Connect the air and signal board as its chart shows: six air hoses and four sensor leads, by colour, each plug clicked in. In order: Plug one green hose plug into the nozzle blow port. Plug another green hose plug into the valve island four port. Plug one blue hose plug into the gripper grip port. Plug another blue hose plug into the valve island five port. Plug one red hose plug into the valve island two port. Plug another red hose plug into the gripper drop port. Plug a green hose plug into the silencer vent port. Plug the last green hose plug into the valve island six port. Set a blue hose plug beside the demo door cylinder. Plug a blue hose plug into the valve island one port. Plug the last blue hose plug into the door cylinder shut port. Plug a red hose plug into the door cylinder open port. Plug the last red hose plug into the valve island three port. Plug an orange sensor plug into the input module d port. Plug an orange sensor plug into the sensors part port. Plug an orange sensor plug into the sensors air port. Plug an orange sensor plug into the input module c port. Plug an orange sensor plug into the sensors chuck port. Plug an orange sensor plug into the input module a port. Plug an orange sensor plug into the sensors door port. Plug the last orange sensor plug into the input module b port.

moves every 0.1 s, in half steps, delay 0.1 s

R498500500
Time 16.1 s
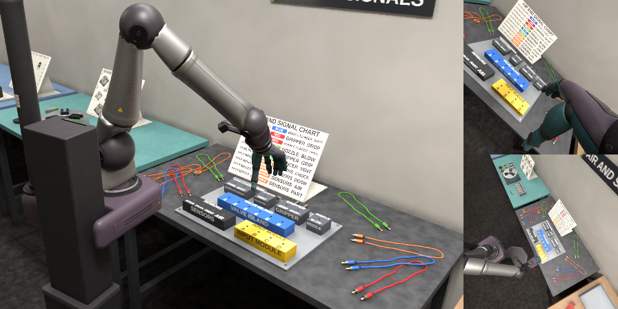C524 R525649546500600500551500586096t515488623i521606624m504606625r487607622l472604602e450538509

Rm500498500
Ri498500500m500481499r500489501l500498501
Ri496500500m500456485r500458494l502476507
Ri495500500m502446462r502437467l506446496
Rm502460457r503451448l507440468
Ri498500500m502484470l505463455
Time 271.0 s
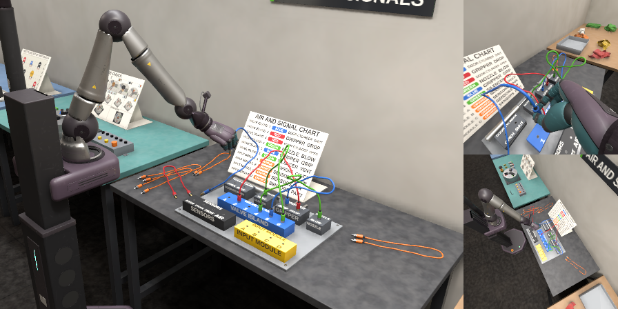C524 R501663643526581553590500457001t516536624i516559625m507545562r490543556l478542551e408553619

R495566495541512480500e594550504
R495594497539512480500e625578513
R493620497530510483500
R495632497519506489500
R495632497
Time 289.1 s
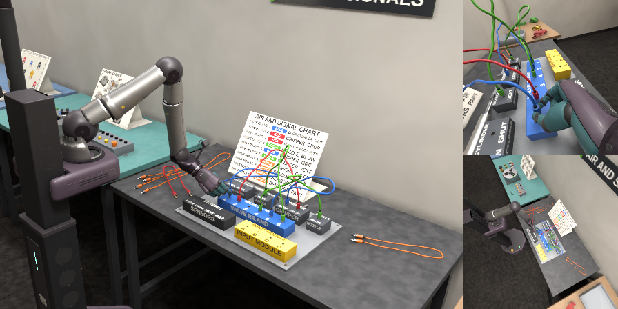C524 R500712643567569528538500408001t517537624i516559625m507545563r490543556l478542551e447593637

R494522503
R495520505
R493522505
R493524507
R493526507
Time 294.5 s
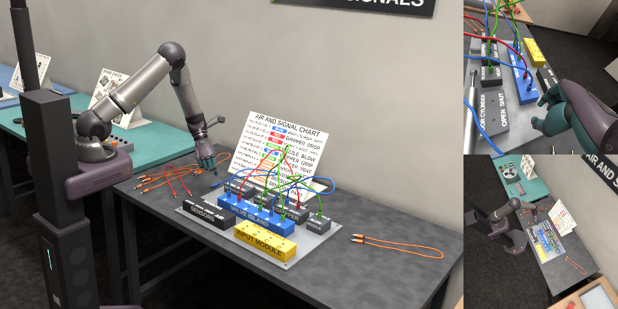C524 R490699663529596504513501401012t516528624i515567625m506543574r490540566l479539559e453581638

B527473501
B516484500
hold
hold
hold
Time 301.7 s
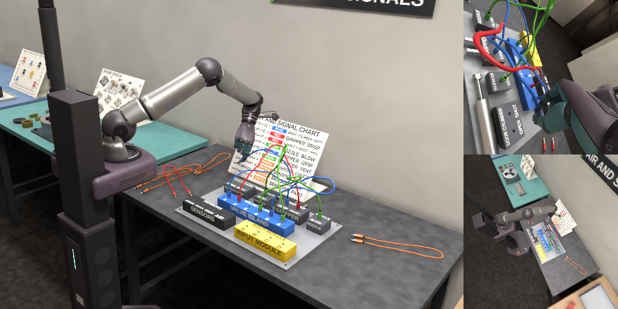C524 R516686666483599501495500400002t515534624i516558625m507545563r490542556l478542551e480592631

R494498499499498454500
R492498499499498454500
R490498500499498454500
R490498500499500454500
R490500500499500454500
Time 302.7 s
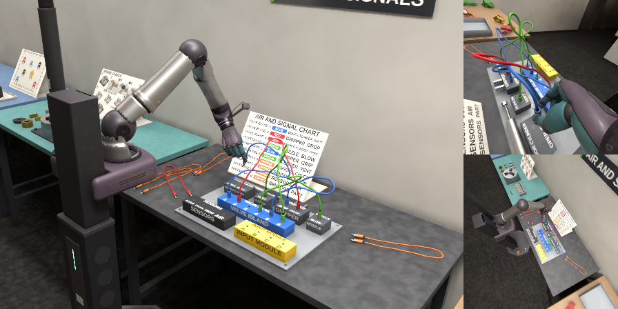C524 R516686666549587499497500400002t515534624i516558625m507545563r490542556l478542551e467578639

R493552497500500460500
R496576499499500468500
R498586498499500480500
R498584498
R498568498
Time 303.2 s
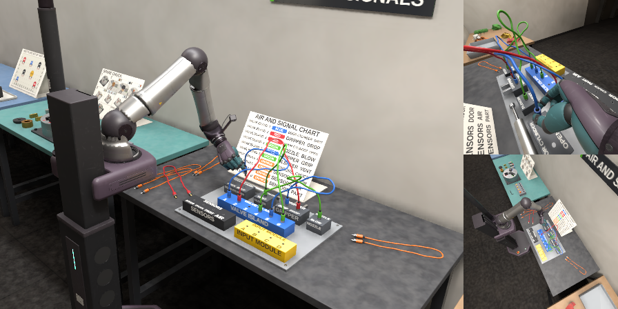C524 R516699666569573498497500400002t515534624i516558625m507545563r490542556l478542551e467587651

R497552496
R498534498
hold
hold
hold
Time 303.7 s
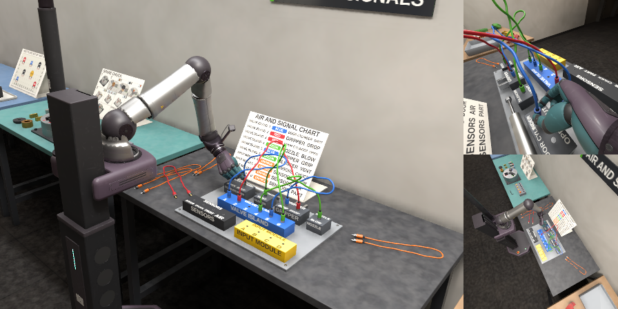C524 R516708666569572498497500400002t515534624i516558625m507545563r490542556l478542551e470596656

hold
R497498494
R495498493
R495500493
R497504494
R500506498
R500508498
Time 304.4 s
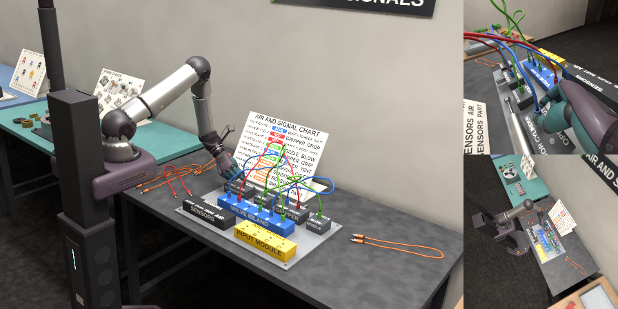C524 R515709666569572498497500400002t515534624i516558625m507545563r490542556l478542551e470596656

R500510498
R498512498
hold
hold
hold
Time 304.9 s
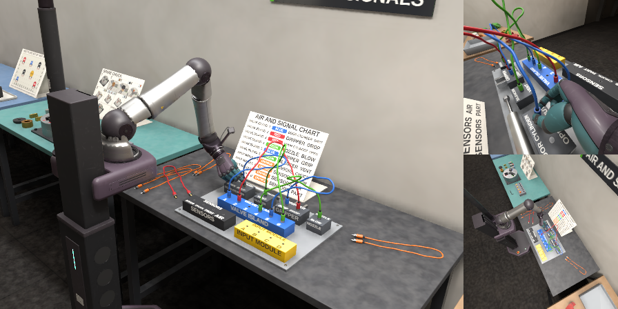C524 R515711666569572498497500400002t516534624i516558625m507545563r490542556l478542551e470597657

R502504500t503527488i505474487r500501500
R504506499t504532485i507469483
R504510499i507468483
R504514501t504532485
R502520502r500500499
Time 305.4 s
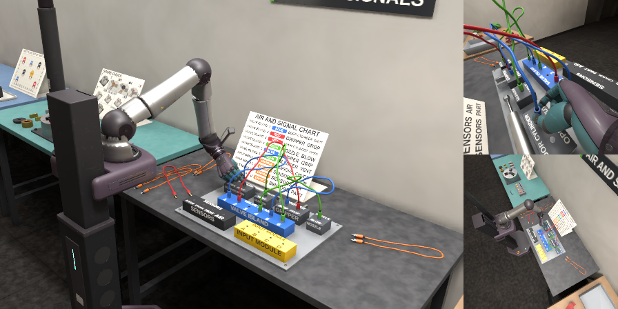C524 R516711666569572498497500400002t516535624i516558625m507545563r490543556l478542551e470598657

R501520504
R499522504
R499524506
R499524506
R501520506
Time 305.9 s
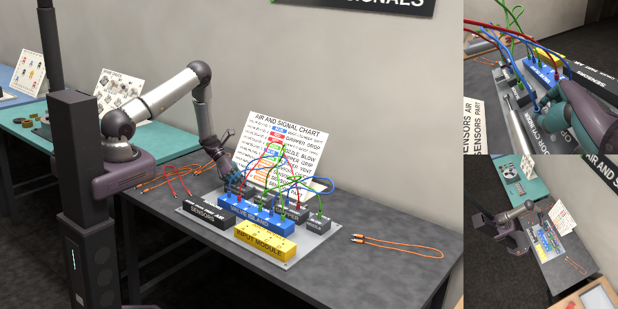C524 R516713666569572497497499400002t517535624i516558625m507545563r490543556l478542551e471601658

R501520506502498502500
R501518506
R501512504
R500506502
Ri507467482
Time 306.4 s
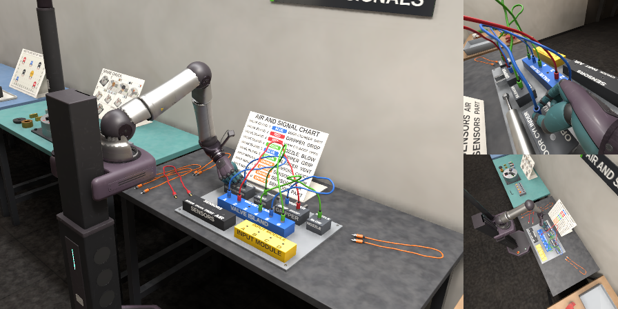C524 R516714666570571497497499400001t518535624i516558625m507545563r490543556l478542551e471601658

R500506502
hold
hold
R500500500
R500494500
R500492500
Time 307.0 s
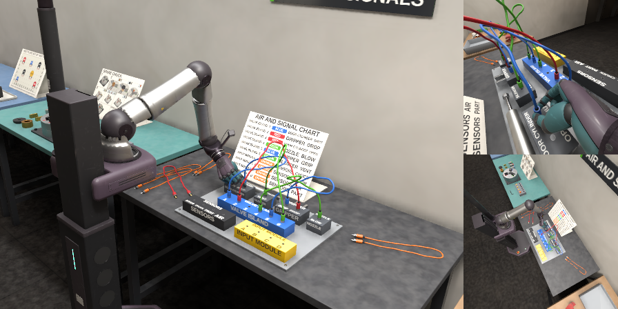C524 R516713666569572498497500400001t517535624i516558625m507545563r490543556l478542551e471600658

hold
hold
hold
R498498498500500500500
hold
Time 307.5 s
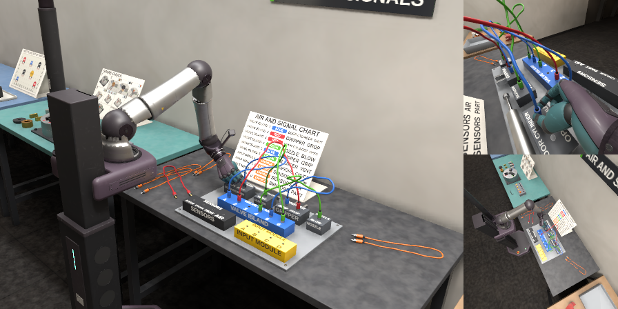C524 R516713666569572498497500400002t515535624i516558625m507545563r490543556l478542551e471600657

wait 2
Rt503520492i504479491
Rt501504499i501496499
Rt500498500i500502500
Rt500497500i500503500
Rt500494500i499506500m500500502r500499501l500499501
Rt500494500i499507499r500499502l500500503
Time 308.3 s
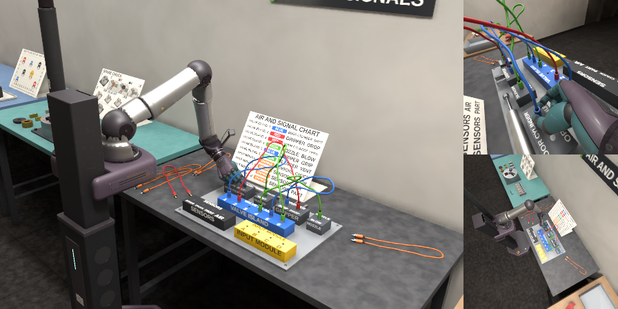C524 R516713666569572498497500400006t515532624i516561626m507545563r490543556l478542551e471600657

Rt500496500i500504499m500499507r500498506l500499504
Ri500501500m500497506r500499504l501497504
R495494497m500499506r500498504l501498504
R488478498m500500505r500498503l501499504
R476456500502498500500r500499503l501500502
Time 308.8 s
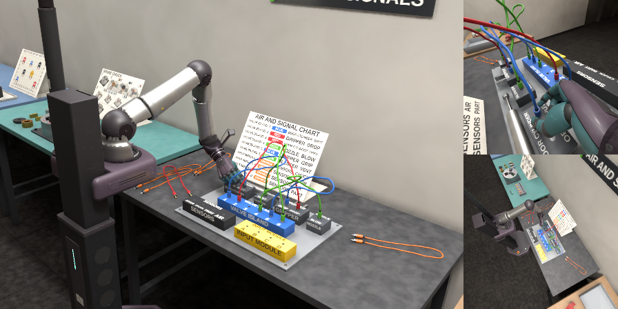C524 R515713666569572498497500400013t515527624i515566625m507543571r490540562l478539557e471599657

R466436501502496502500l500500502
R460432500501490508500r500501501l500500501
R458448502498480514500r500501501
R460466506497470523500r500501501
R463482508496464525500r500500501
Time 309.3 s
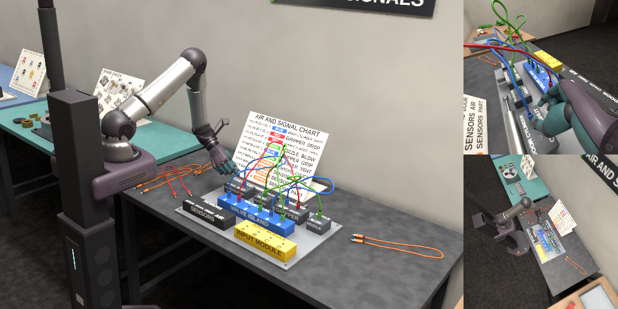C524 R508701667565576503505500400013t515527624i515566625m507543574r490540565l479539559e466588653

R461488510496462527500r500500501
R459492510494464527500
R457494513492464528500
R457496513492464526500
R458496515490462526500
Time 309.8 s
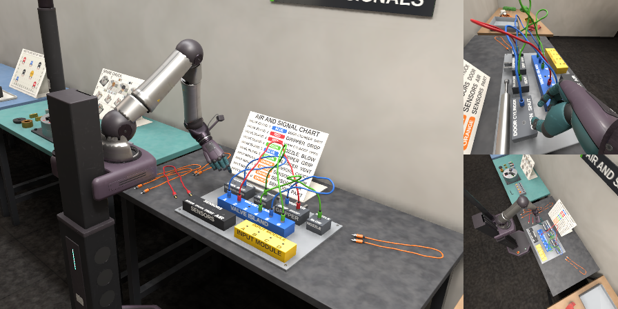C524 R499700670546587515531500405013t515527624i515566625m507543574r490540566l479539560e463580647

R458496515490462526500
R458496515488464524500
R458498515486464524500
R456498515485464522500
R456498517483462523500
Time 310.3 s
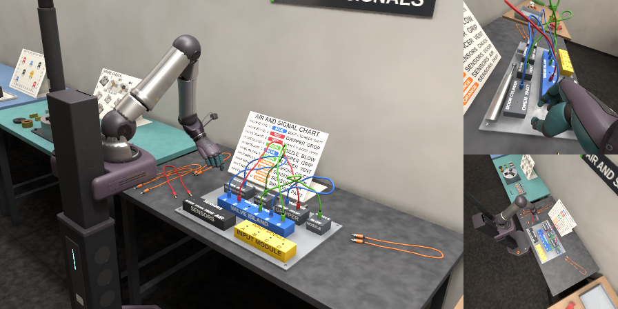C524 R489700674525595516556500417013t515527624i515566625m507543574r490540566l479539560e462575644

R458498517483464521500
R460498516483466519500
R464500514484470515500
R467498511486474512500
R475500508487478510500
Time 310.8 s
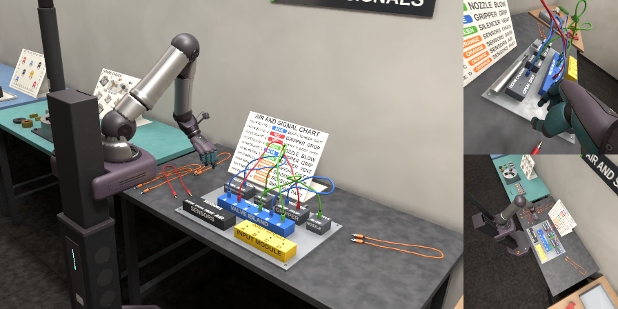C524 R480700677508599509575500434013t515527624i515566625m507543574r490540566l479539560e460574644

R481498505491484507500
R486500504495490505500
hold
hold
hold
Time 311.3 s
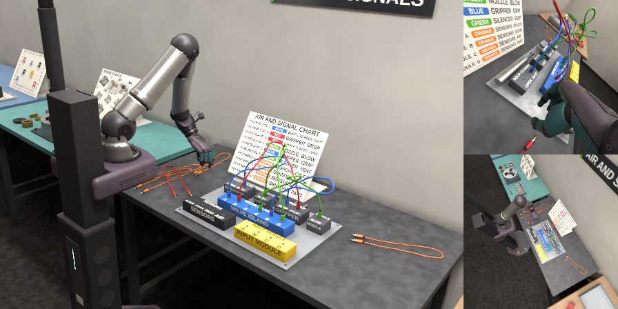C524 R477700679503600504581500441013t515527624i515566625m507543574r490540566l479539560e460574644

hold
B500493500
B499478500
B499463499
R507498491500500502500 B498453499
B498452499
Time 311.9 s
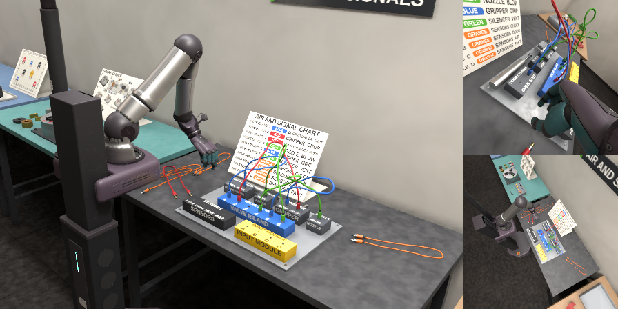C524 R482700673503600503581499441013t515527624i515566625m507543574r490540566l479539560e466574638

B499459499
B499474499
hold
hold
hold
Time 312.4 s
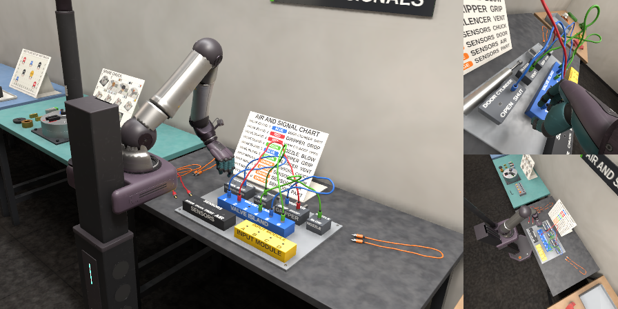C524 R496700659502600504580500441013t515527624i515566625m507543574r490540566l479539560e479574626

hold
hold
hold
hold
hold
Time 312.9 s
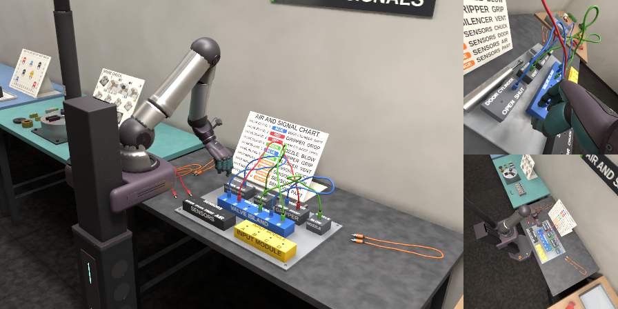C524 R495700660503600503580500441013t515527624i515566625m507543574r490540566l479539560e479574626

R492498501496494503500
R484498504493488505500
R473500510487480508500
R466500513483472511500
R458500519479466511500
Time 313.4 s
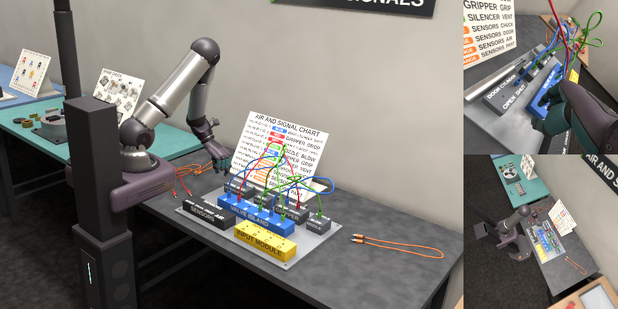C524 R492700661499600498585500447013t515527624i515566625m507543574r490540566l479539560e478574627

R455498521476464512500
R453498521473464510500
R453500521473462510500
R450500520473462508500
R450500520473462506500
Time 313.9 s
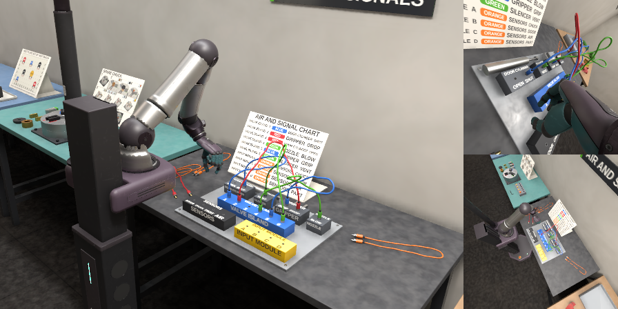C524 R483700665494598479596500471013t515527624i515566625m507543574r490540566l479539560e477577632

R450500520472462504500
R450502520472462504500
R448508520472464502500
R448512520474464500500
R448520520473462498500
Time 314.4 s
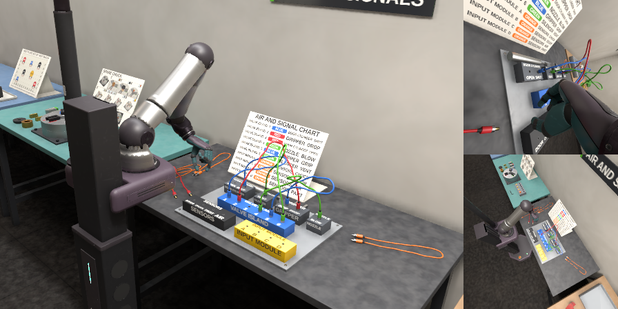C524 R472700669500591459600500499013t515527624i515566625m507543574r490540566l479539560e473581641

R450526520473462498500
R452532517473462496500
R456536515473464494500
R459540512475466494500
R465544509477468493500
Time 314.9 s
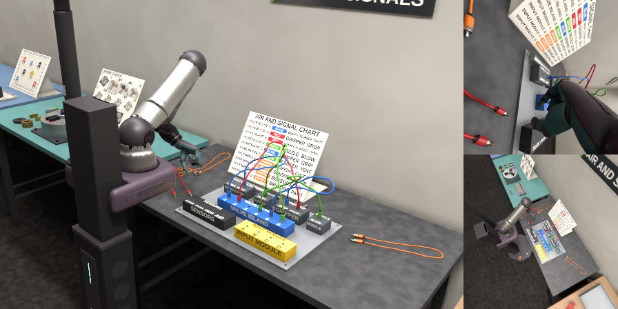C524 R463706673515581443597500526013t515527624i515566625m507543574r490540566l479539560e466590654

R475550506483474495500
R484554502487480494500
R492550501
R496540499498494498500
R500524498
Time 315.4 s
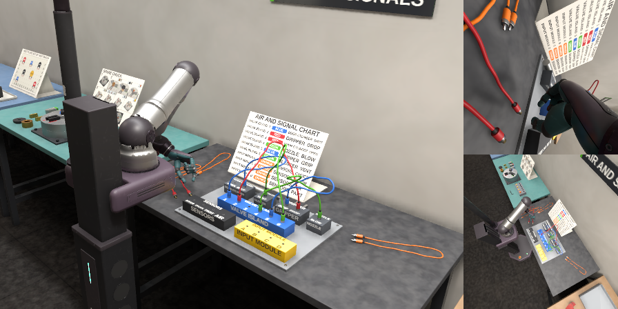C524 R459716675528573438591500541013t515527624i515566625m507543574r490540566l479539560e459602664

hold
R500502498500500500500
hold
hold
R500512498493500497500
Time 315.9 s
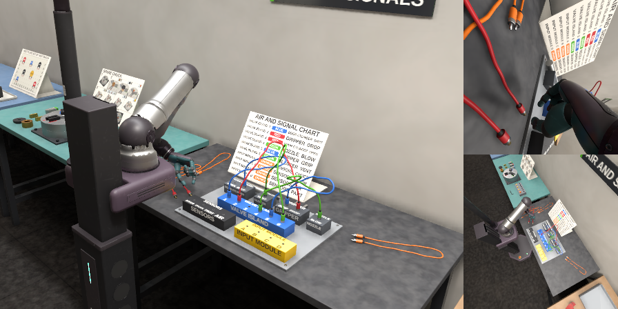C524 R459719675528573438591500541013t515527624i515566625m507543574r490540566l479539560e459605665

R500526498487500494500t500504500i500495499r500500499
R498540500480500491500t500502501i500499500r499500500
R498546500478500491500t500505499i501494498l500500499
R498544500485498492500t499500500i500501500r500500501l501500500
R500536498
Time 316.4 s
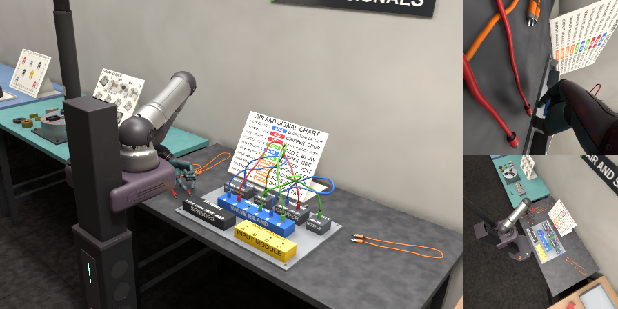C524 R459725675531564430591500541007t515531624i516562624m507543574r490540566l478539559e456613669

R500526498t500498501
R500516498500500500500
R500508498
hold
hold
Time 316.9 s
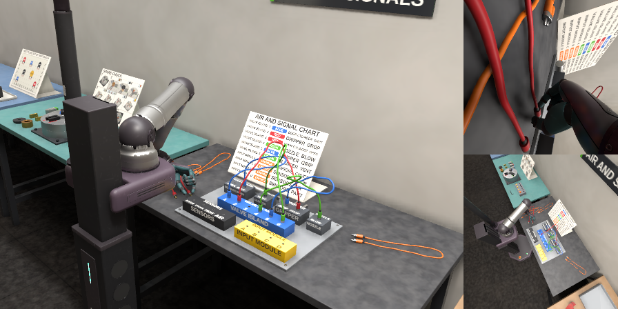C524 R459730675533562429591500542010t515529625i516564625m507543574r490540566l479539560e454619671

Rt500506500i500497501
hold
R500500498t500506500i500495500
Rt500506500i501493500
Rt500503499i500495499
Rt501509496i502490496m500500499r500501498l500500499
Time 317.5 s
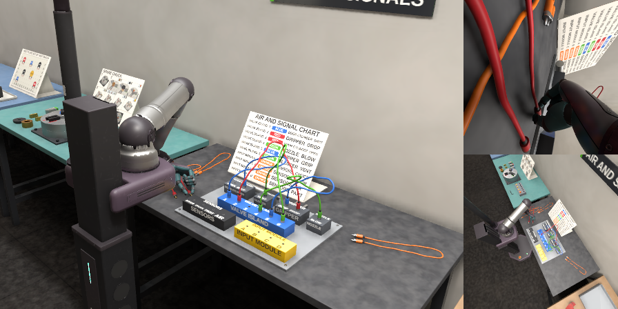C524 R459730675532562429591500542003t515534625i515561626m507543574r490540566l479539560e454619671

Rt502516494i503484493m500500497r500500497l500500497
Rt502518493i503482493r500500497
Rt502515495i503485495m500500497r500500497l501500497
Rt501509497i501491497m500500497r500500497
Rt501508498m500500497r500500497l501501498
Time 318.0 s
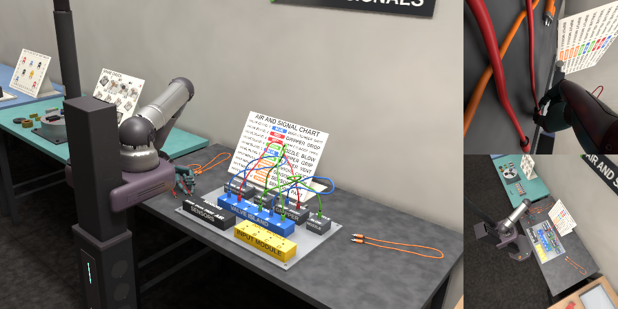C524 R459730675533562429591500542001t515535624i516560625m507544571r490540563l479539556e454619672

Rt501510497i501490497m500500497r500500497l500500498
Rt501508498i501492498m500500497l500500498
Rm500500497r500501497l500500498
Rt501510497i501491497m500500497l500501498
R502498498t502517494i503484494m500501498l500501499
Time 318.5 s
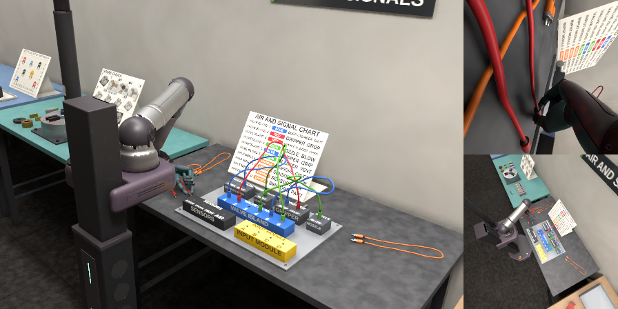C524 R458730675533562429591500542002t515534624i516560626m507544566r490540559l479539553e454619672

R500496498t503521492i504481492r499502499
R498484500t502516495i503485495m500501499l500501499
R495466507t502517494i502484494
R489440522502500502500t502515495i500485495r500501499l500501499
R480414541507500503500i501485494m500500499
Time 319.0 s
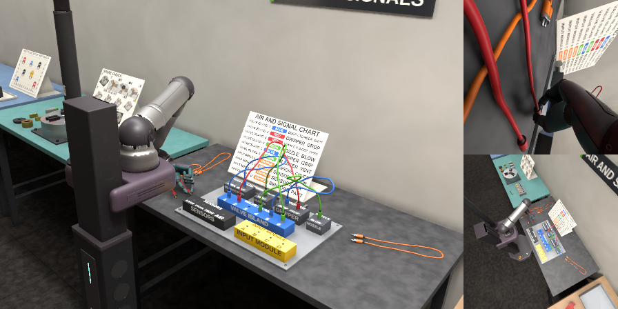C524 R458728675532562429591500542002t515535624i517560626m507545564r490542557l478541551e454617671

R474394557509500503500
R469382563511500504500
R469376563511500504500
R471374563511500506500
R471374561511500506500
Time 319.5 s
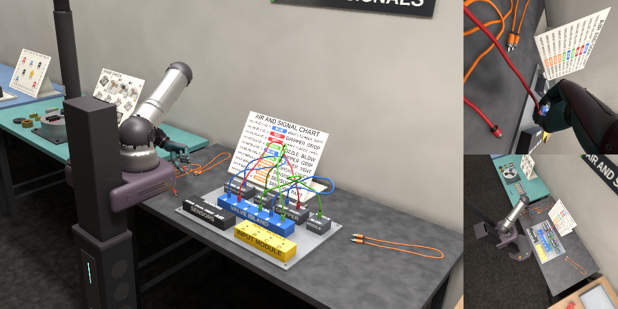C524 R453707687531567433591500542002t515535624i516560625m507545563r490543556l478542551e452602667

R471376561511500506500
R473374561511500504500
R471374561511500504500
R474372555513498506500
R478368544513498506500
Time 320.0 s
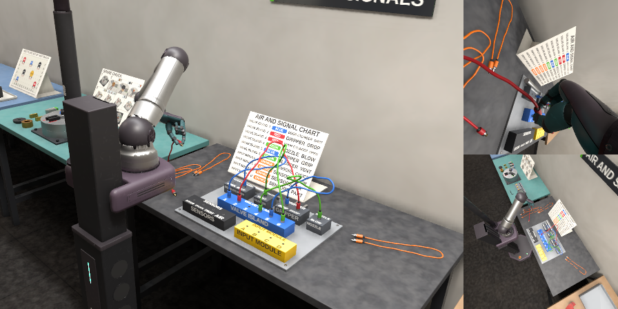C524 R447681701528574439591500542002t515535624i516560625m507545563r490543556l478542551e449588661

R488362526513496506500
R499360504513496506500
R509362478511496504500
R518366459509496505500
R524370444505494503500
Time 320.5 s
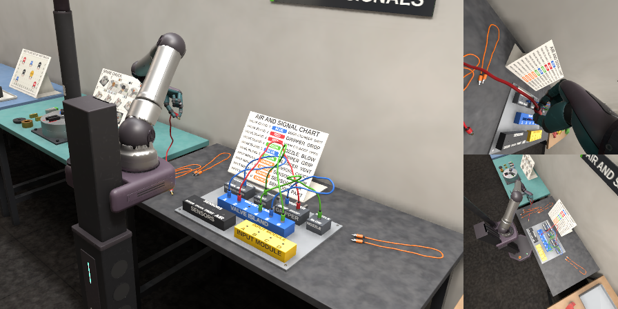C524 R445652706526580447590500544002t515535624i516560625m507545563r490543556l478542551e448573649

R527374437502494502500
R528376433500494500500
R528376433500494500500t503515495
R528376433500492500500
R528376433500492500500
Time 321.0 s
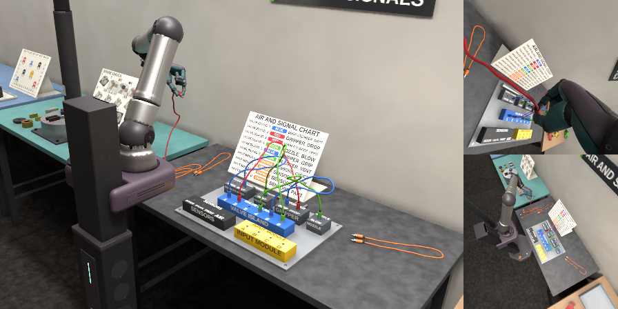C524 R450626694527582450588500548002t515535624i516560625m507545563r490543556l478542551e448557627

R530376431500492498500
R530376431500494498500
R528376433500494500500t502517494i503484494
R527380435500492500500t502520492i503480492
R522392446500490500500t503523491i504477491
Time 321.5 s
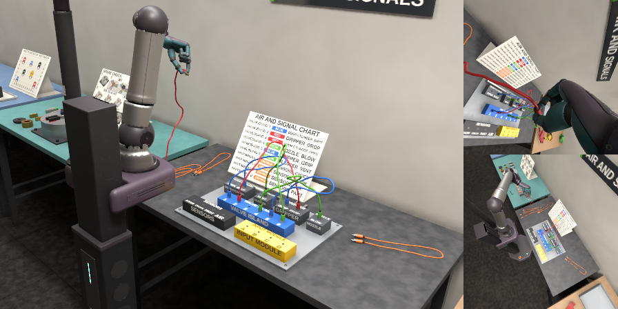C524 R456600681530582452585500553002t516535624i516559625m507545563r490543556l478542551e438548603

R515412465500490498500t504526489i505474489
R508440487500490498500t504529487i505471486
R506466501498490500500t504527488i503473487
R508484511500490500500t503520493i503481492r500501499
R508494515500490500500t503515495i502485494
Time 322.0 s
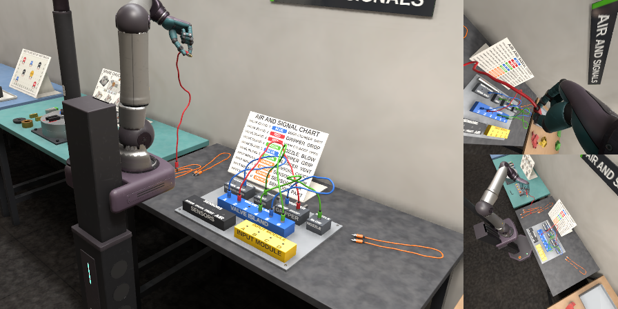C524 R459583675534582454581500559001t515536624i517559626m507545563r490543556l478542551e428546592

R509498517500488500500i501485494
R507500519500488500500
R507500519500488500500
R507500519502490500500
R509502519502490500500
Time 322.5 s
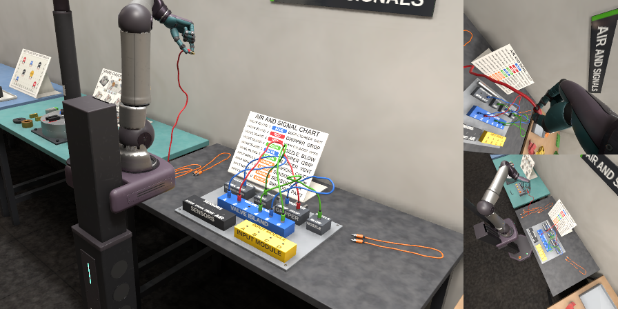C524 R461582679538582456576500565002t516535624i516560625m507545563r490544555l478542551e430546594

R509506519502490500500
R509514519500488502500
R507524517500488502500
R507534517500490500500
R506538513502490500500
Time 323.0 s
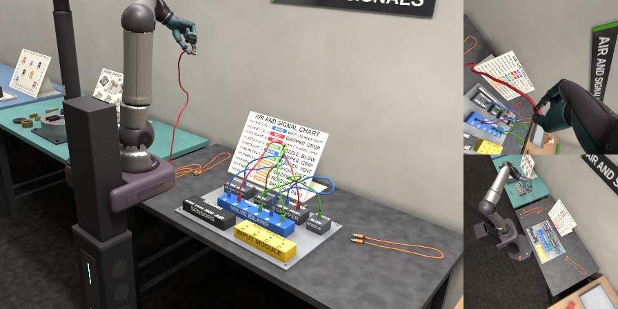C524 R463584684541582459570500571002t516535624i516560625m507545563r490544555l478542551e432546595

R505540509502490500500
R505540503502490500500
R502540500500490500500
R500540498500488500500
R499540496500490502500
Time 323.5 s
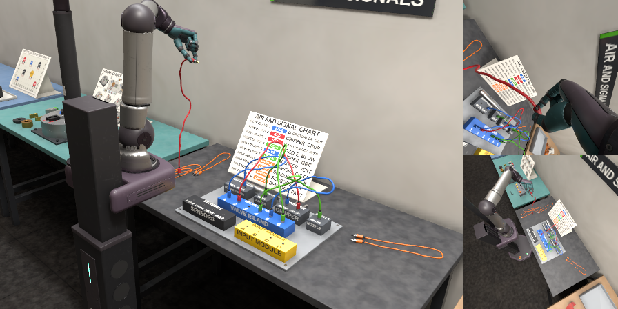C524 R464593687544582463565500576002t516535624i516560625m507545563r490544555l478542551e431546595

R501540496500490502500
R501540496502492502500
R501540496502494500500
R499540496502494500500
R499538496500496500500
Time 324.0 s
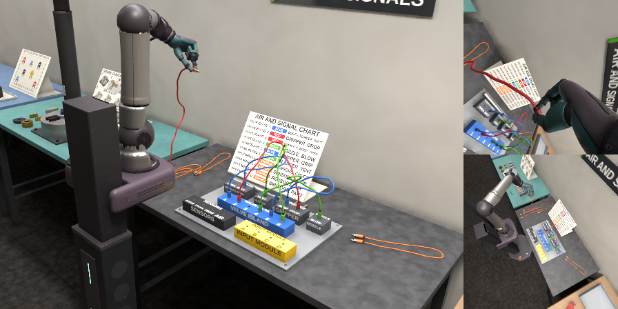C524 R464602687546582466560500580002t516535624i516560625m507545563r490544555l478542551e429546593

R502534498
R501530496
R502522498t501515495
hold
hold
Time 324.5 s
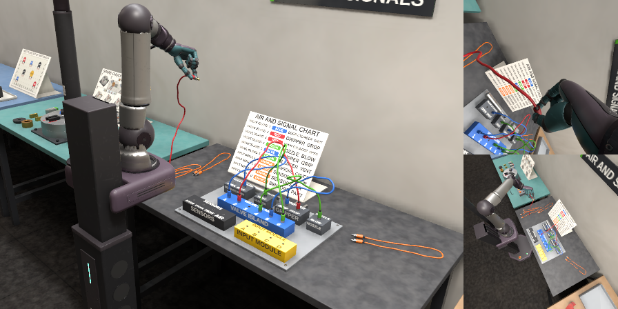C524 R464609687547582466558500581002t516535624i516560625m507545563r490544555l478542551e430546593

hold
hold
hold
R501498496
R503498495
